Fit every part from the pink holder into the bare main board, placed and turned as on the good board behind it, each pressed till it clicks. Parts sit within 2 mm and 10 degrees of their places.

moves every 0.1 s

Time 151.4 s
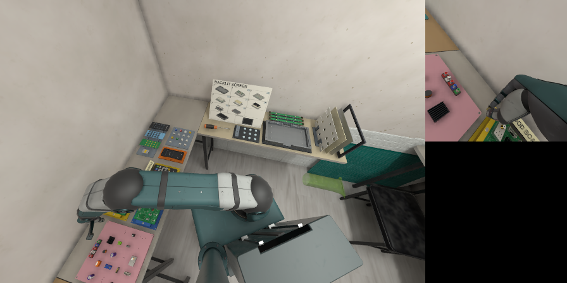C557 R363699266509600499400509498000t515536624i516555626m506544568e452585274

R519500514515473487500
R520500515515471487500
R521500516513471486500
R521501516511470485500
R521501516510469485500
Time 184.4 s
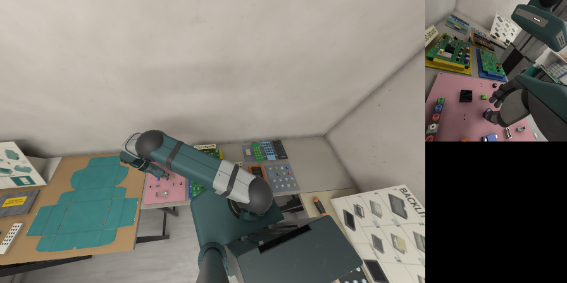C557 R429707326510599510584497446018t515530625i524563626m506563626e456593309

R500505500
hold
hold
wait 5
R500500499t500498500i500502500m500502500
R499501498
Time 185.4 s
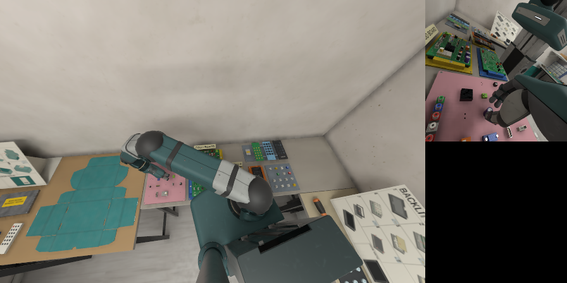C557 R429707325510599510584497446019t515530625i524564626m506564626e456594309

R499505499
R500510500
R501512500
R501510500500500501500
R500507500
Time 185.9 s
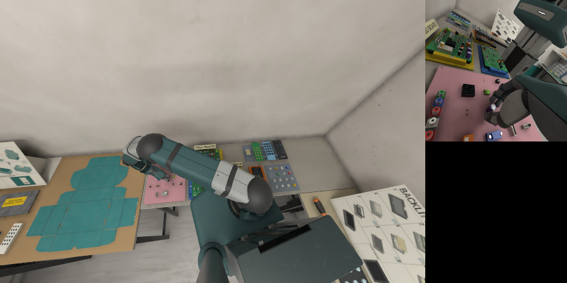C557 R429712325510599511584497447022t515528625i524565626m506565626e455598309

R500504500
R500502500
hold
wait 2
Rt500507500i500493500m500494500
hold
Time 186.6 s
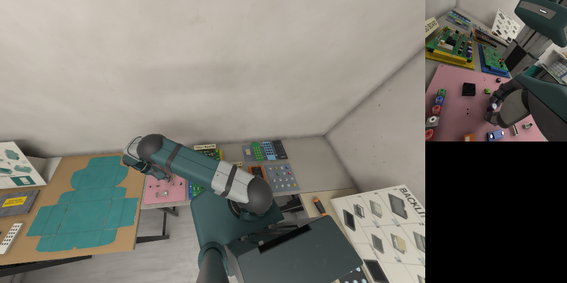C557 R429713325510599511584498447022t515529625i524565626m506565626e455598309

Ri500493500m500494500
Rt500506499i500492499m500494499
Rt500501499i499497499m500494499
Rt500505499i499497499m500498499
Rt501510497i498496498m500498498
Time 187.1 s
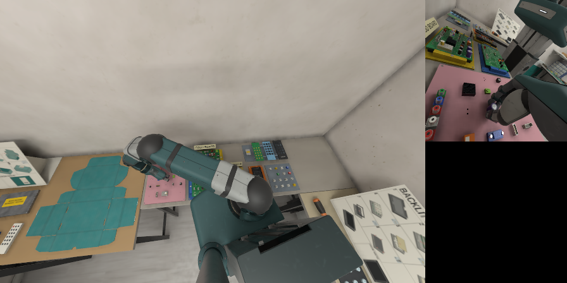C557 R429713325510599511584498447009t515533625i524557626m507557626e455598309

Ri499497499m500499499
Rt501508498
hold
R500499500t501506498
R500498500i499495498
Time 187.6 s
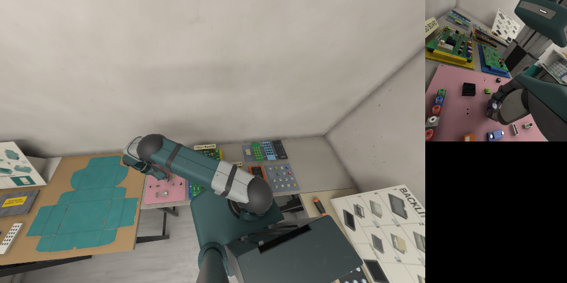C557 R429713325509599511584498447009t515535625i524558626m507559626e455598309

R500497500t501507498
R500496500
R500493500
R500488500
R500482500
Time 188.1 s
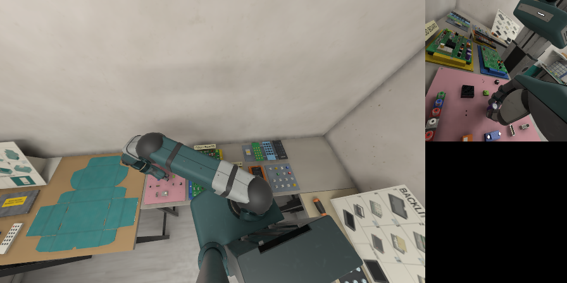C557 R428710325509599511585498447009t515535624i524558626m507559626e455596309

R500476500501501500500t501508498m499497499
R497476499503503500500
R493481497507506501500
R488489495511510503500
R483495493515515505500
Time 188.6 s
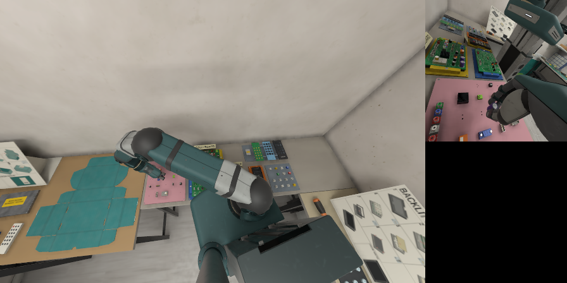C557 R425699325508598520579505440008t515535625i524558626m506558625e457587306

R479500491518519507500m500497498
R475501489520523509500t501508497
R473501486519525510500
R472501484518526511500
R472501482516527512500
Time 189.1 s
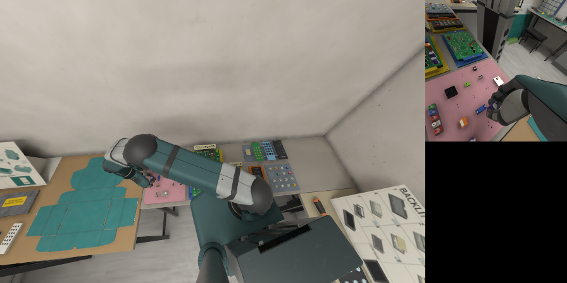C557 R412699319509587549546540420008t515535624i524558626m506558625e455584298

R471500480514528513500
R471500478511529513500
R472500477509529514500
R472500474507529515500
R472500471505529516500
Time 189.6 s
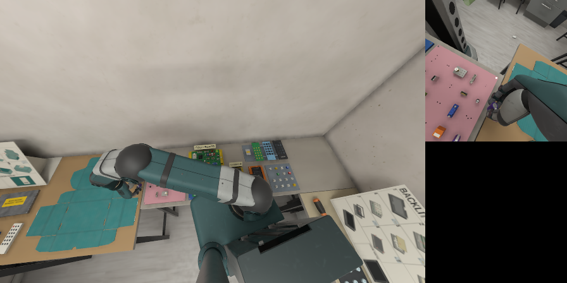C557 R398699308518579558495560420008t515535624i524558626m506558625e454583289

R473500469502529516500
R474499467500530516500
R474499465498530516500
R476499463495529516500
R477499461493528516500
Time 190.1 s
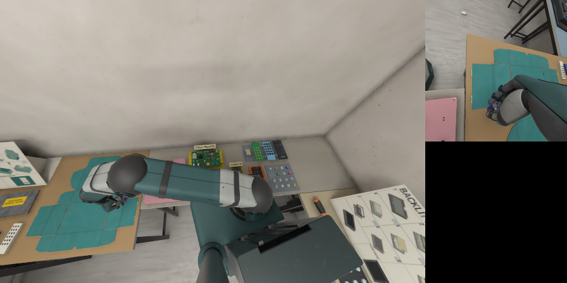C557 R383699288524586545435549442008t515535624i524558626m506558625e453582281

R479499459491528516500
R480499458488528516500
R481499457486527516500
R484499456484526515500
R486499458483524514500
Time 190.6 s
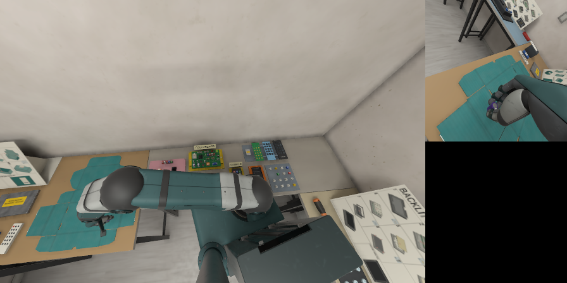C557 R372699265514598514404517477008t515535624i524558626m506558625e454580272

R488500463483521512500
R491500468485517510500
R494500476488512507500
R497500485492508505500
R499500492495504503500
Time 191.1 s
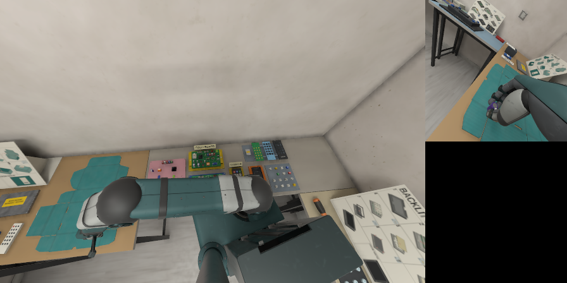C557 R366699250498599488400499503008t515535624i524558626m506558625e454582267

R500500496
hold
hold
hold
B499500498
B495500491
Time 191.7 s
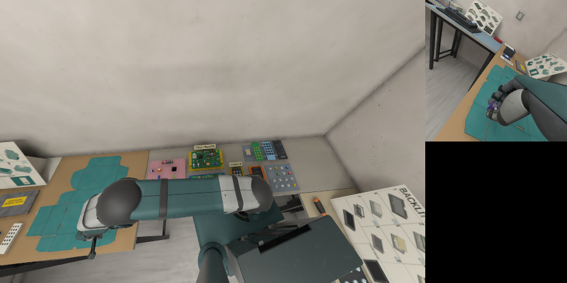C557 R366699248497599486400498504008t515535624i524558626m506558625e454582266

B489500480
R500500501 B483500469
B477501460
B472501451
B468501444
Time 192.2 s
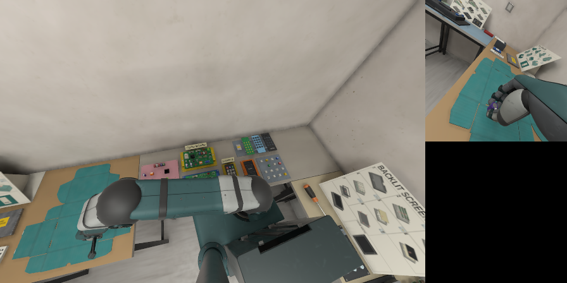C557 R366699249497599486400498504008t515535624i524558626m506558625e454582266

R501499500500500500500 B465502437
Rt500508498i499494498m501498499 B461502429
R500500501 B459503424
R500500500 B457503421
B456503419
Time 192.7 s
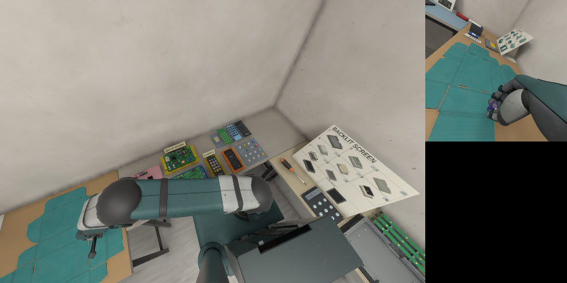C557 R366699249497599486400498504008t514535624i524558625m507559625e454582267

B456503420
B457503420
B458503422
B461503427
B463503433
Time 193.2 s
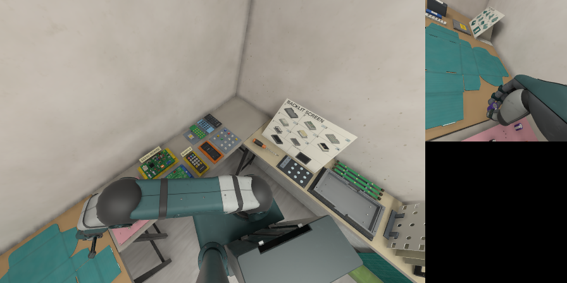C557 R366699249497599486400498504008t514535624i524558625m507559625e454582267

B467502441
R500500500 B472502449
R500500500 B477502457
Rt502508498m499497499 B482501467
R500500500 B487501478
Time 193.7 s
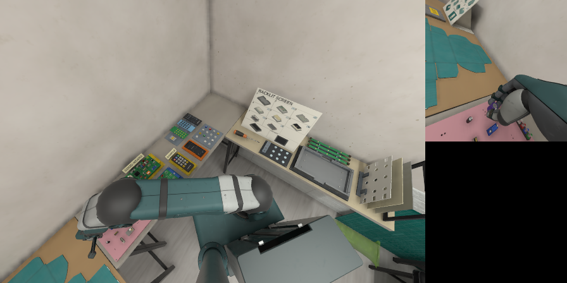C557 R366699249497599486400498504008t514535624i524558625m507559625e454582266

R500500499 B493501487
R500500499 B497501492
B495501490
B488501482
B480501475
